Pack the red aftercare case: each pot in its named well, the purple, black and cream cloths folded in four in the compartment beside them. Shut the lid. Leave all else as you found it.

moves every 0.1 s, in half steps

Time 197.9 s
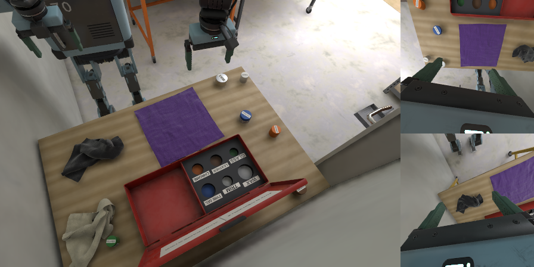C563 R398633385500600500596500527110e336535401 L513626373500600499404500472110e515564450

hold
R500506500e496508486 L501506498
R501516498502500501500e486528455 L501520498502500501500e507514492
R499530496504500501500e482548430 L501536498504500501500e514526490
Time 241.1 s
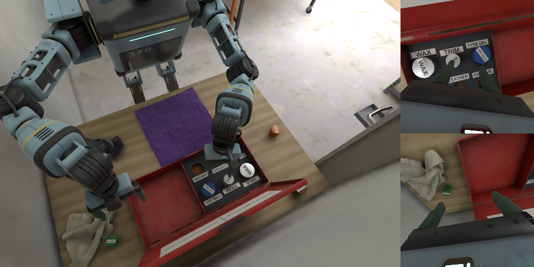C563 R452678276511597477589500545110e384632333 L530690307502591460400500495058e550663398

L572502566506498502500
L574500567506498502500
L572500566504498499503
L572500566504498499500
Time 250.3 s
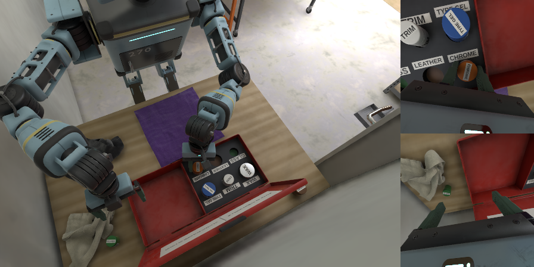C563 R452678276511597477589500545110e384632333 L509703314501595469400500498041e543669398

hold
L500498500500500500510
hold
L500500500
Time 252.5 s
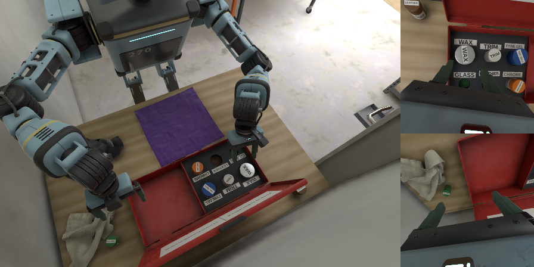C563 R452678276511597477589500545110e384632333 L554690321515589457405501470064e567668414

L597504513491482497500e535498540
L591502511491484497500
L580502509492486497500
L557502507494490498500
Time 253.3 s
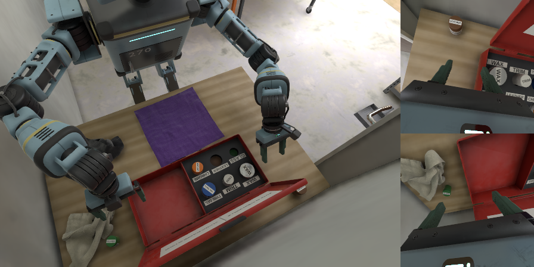C563 R452678276511597477589500545110e384632333 L579690324523585453410500456067e575668422

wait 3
L500500500
hold
R496500501
R491500501 B502502500
R487500502 B504504501
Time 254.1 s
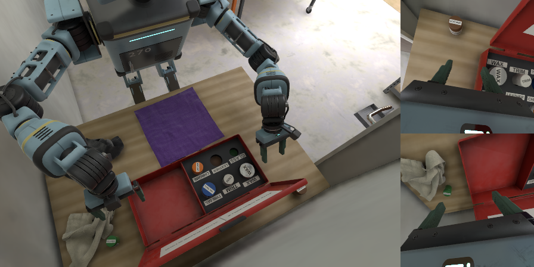C563 R452678276512597477589500545110e383632333 L579690324523585453410500456067e575668422

R486500504 B505506501
R482500504500502500500 B506507501
R475500506 B507508501
R471500504 B508509502
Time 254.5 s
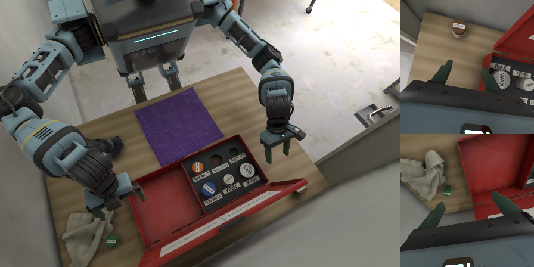C563 R452678276511596476590500544110e383632333 L583690323523585453410500456067e579668422

R468500506 B509511502
R468500508 B510511502
R468500508 B510512502
R466500507500502500500 B510512502
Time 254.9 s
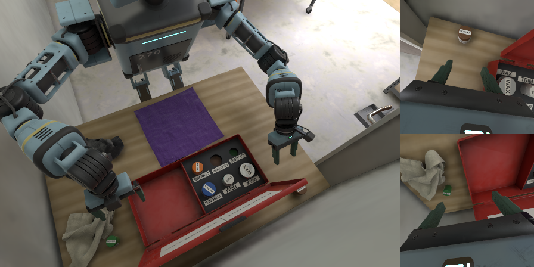C563 R452678276512596476589500545110e383633333 L591690322524585453411500455067e586668421

R466500507 B510512502
R466500507 B510511502
R468500506 B509511502
R468500506 B509510502
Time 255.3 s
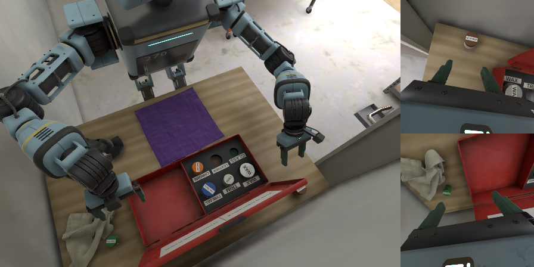C563 R452678275512596476590500545110e384633333 L598690321524585453411500454067e592668420

R472500507 B508509501
R475500506 B507509501
R477500505502502501500 B506508501
R483500505 B505506501
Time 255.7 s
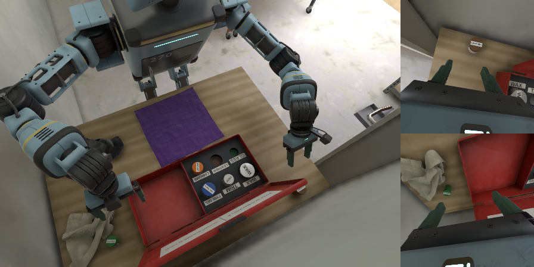C563 R452678276511597477590500544110e384634333 L603690320524585453411500454067e597668419

R489500502 B504504501
R491500501
R496500501
hold
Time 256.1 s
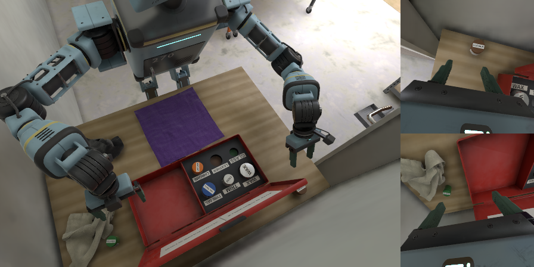C563 R452678276511597477590500544110e384634333 L605691320524585453411500454067e599668419

hold
hold
hold
R496506494500504500496 L500502494
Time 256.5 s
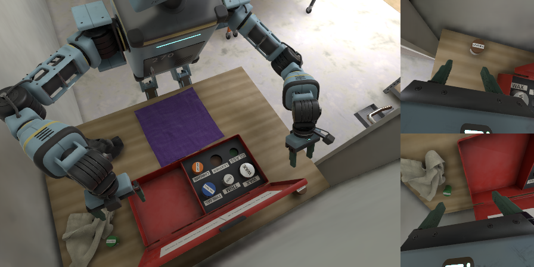C563 R452678276511597477590500544110e384634333 L605690320524585453411500454067e599668419

R490514486500508500487 L502506488
R485526478500512500500 L503512480
R481534470500518500486 L503516473
R474542459500524500500 L504518465500502500500
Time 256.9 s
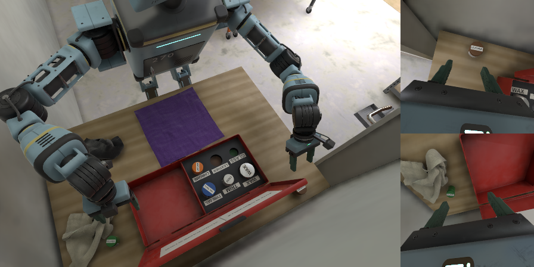C563 R449683271509597476593500536084e385635333 L605693316524585453411500454067e596668416

R470550453500528500486 L504520459
R468554453500528500500 L505522457
R466552452500528500490 L504524459
R470544458498524499500 L505520463
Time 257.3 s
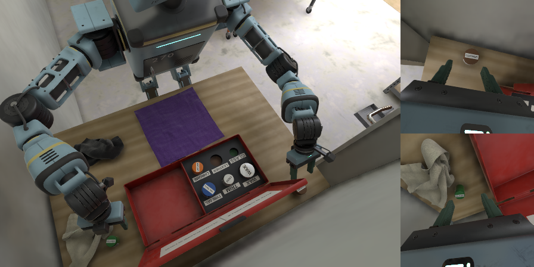C563 R442694261504597475599500515060e388640332 L606698307523585453411500455067e590667408

R476538466498520499496 L504516470
R483526475498516499500 L504512478499502497500
R491518484500510500500 L501508485
R496508492
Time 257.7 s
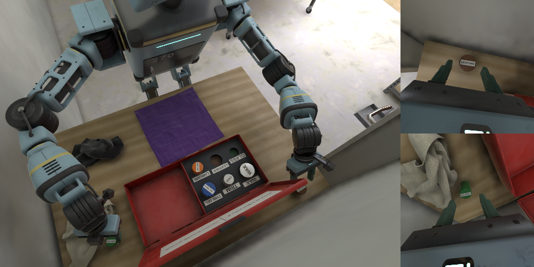C563 R438700255501597474600500503056e390642331 L607701302524585453410501456067e586665404

R498502499500502500500 L501500498
hold
hold
R499510496500500500497 L501508496499500502497
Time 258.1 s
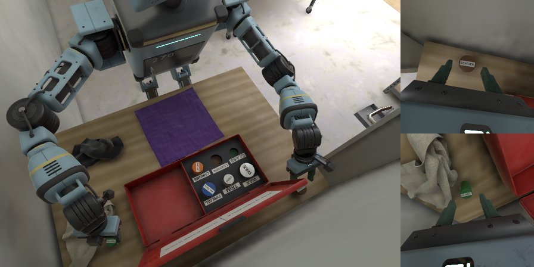C563 R437700255501597474600500502056e391642331 L607701301524585453410501456067e586665404

R500522494500500500492 L505518491500500500496
R500532494 L506526489
R501534492 L507528487500500500500
R500532494 L504526489
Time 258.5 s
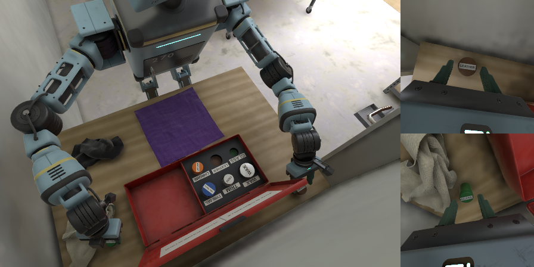C563 R437706254501597474600500502048e392645330 L608706299524585453410500456063e583665401

R499530496 L505522491
R499524497 L503520492
R500522500 L504516495
R500514500 L501510498
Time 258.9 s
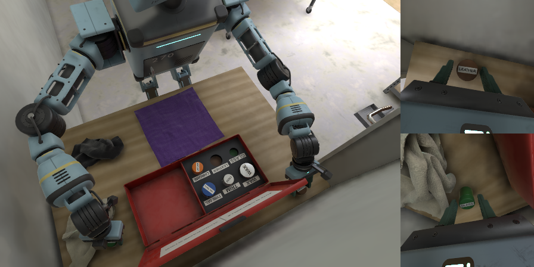C563 R437712253501597474600500502048e393647330 L609710297524585453410500455063e580665399

hold
L500500500
hold
R500500500500500500460 L500500500500500500460
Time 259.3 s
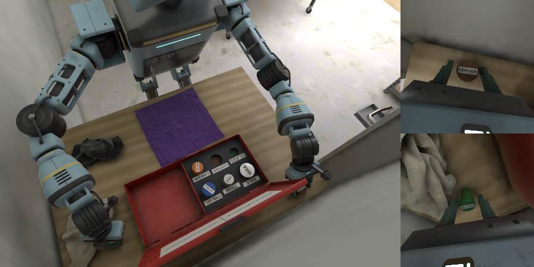C563 R437713253501597474600500502046e393647330 L609710297524585452410500456062e580665399

R500500500500500500460 L500500500500500500460
R500500500500500500462 L500500500500500500460
L500500500500500500490
L500500500500500500490
L500500500500500500490
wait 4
R500490500 L498488506
